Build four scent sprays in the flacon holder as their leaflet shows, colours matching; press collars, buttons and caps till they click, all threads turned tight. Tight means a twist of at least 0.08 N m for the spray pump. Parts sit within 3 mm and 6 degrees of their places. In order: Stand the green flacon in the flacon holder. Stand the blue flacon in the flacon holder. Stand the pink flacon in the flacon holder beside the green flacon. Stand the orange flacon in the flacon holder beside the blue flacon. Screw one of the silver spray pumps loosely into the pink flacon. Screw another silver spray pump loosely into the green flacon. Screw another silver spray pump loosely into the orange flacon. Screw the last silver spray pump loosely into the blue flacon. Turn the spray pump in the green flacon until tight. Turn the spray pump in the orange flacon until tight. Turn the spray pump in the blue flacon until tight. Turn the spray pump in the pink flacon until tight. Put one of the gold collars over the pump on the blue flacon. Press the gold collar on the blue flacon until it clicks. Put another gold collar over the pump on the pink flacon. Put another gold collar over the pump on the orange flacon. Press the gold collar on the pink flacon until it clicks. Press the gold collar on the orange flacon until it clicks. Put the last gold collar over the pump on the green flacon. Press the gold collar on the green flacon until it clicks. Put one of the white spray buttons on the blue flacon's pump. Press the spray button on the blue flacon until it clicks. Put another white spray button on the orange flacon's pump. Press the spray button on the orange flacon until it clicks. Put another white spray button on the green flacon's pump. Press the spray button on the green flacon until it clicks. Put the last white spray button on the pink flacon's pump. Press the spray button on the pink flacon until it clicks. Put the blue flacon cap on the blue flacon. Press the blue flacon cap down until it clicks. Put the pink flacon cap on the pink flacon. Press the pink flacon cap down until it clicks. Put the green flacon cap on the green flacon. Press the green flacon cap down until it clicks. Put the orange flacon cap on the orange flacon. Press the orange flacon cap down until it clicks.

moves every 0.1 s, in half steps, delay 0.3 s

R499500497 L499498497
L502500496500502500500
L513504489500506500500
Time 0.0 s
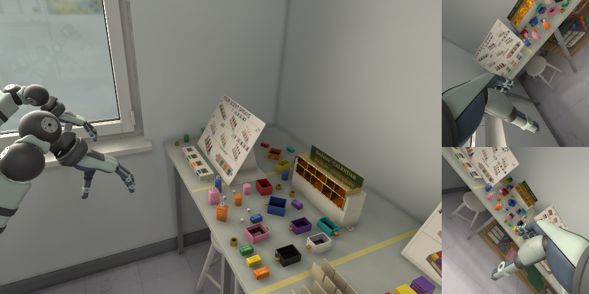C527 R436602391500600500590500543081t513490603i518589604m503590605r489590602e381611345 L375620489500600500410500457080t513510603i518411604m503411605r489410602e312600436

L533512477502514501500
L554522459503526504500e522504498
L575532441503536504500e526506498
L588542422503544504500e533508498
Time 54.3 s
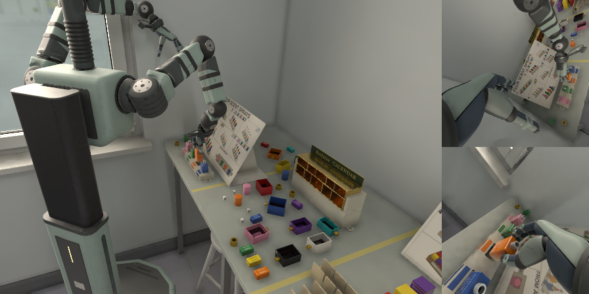C527 R478654541500600500460500592032t512516605i520560606m506560605r492536547e483543526 L445559582500600499400500505080t513510603i518411604m503411605r489410602e368510540

R497510499500504500500t500504499i499498499m500498499r500499503
R499522498500504500500t500507499i500497499m500497499
R500528500t501513498i500494499m500495499
R497528499t502522495i499490498m500490497
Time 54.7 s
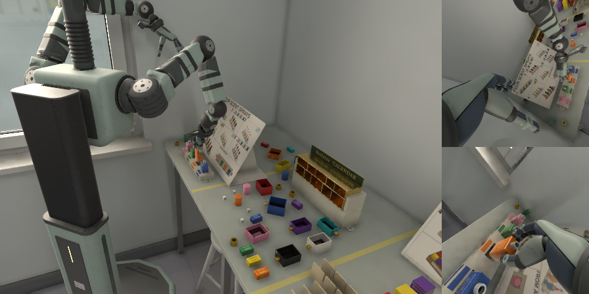C527 R478655541500600500462500592033t512515604i520560605m505560605r492535549e484544526 L445559582500600499400500505080t513510603i518411604m503411605r489410602e368510540

R497528499t503531490i498484496m499485495r500500499
R497524497t503528491i498485496m499486495r500501498
R497514499t502523493i499488497m500488496
Rt501518496i499490498m500491497r500501498
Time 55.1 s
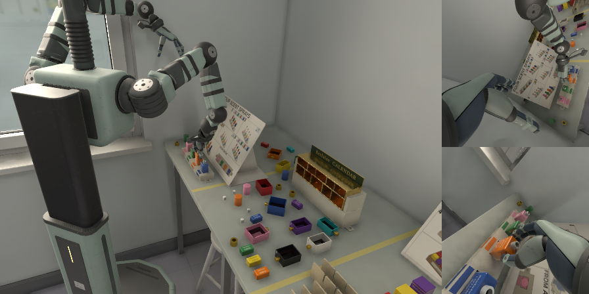C527 R479661541500600500463500593030t513517604i520560605m505560605r492535550e486550527 L445559582500600499400500505080t513510603i518411604m503411605r489410602e368510540

Rt501513497i499493498m500493498
Rt501510498i499495499m500495499
Rt500508499i500496499m500496499r500500499
Rt500506499m500497499r500499500
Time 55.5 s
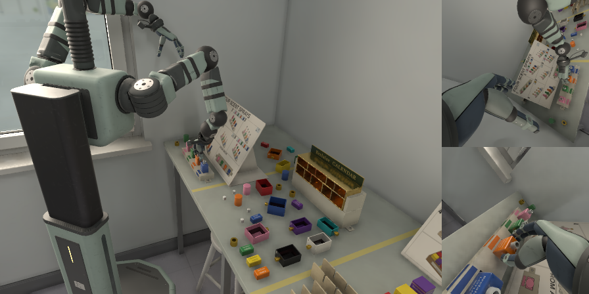C527 R479663541500600500463500593031t512516604i520560605m505560605r492536548e486552527 L445559582500600500400500505080t513510603i518411604m503411605r489410602e368510540

Rt500508499m500496499r500500501
Rt501512498i499495499m500495498
Rt501510498
Rt500503500i500498500m500498500r500500499
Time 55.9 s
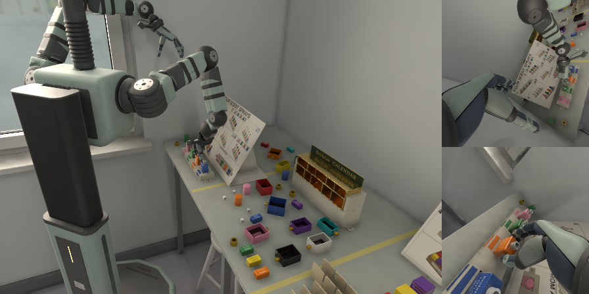C527 R478663541500600500463500593032t512515604i520560605m506560605r492536548e486552527 L445559582500600499400500505080t513510603i518411604m503411605r489410602e368510540

Rt500499500i501500500m500501500
R497496499t500499500i500501500
R497494499t500499500i500501500m500501500
R497480499t500499500i500501500m500501500e489486504
